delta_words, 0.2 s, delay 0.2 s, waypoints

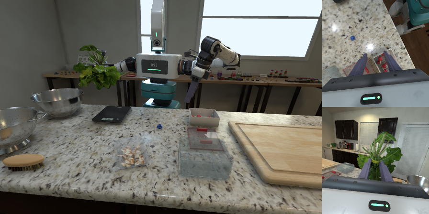R -291 109 734, 28 -7 -96, -96 4 -28, 31. L 151 237 721, -21 96 21, 42 -11 90, 63. Base. Camera 391, 1 38 93, 100 -2 0

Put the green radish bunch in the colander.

R left 110 near 70 tipaway 10 cw 16 close 5 L right 40 down 20 away 10 tipaway 1 cw 30 tipleft 2 open 29 B500500500
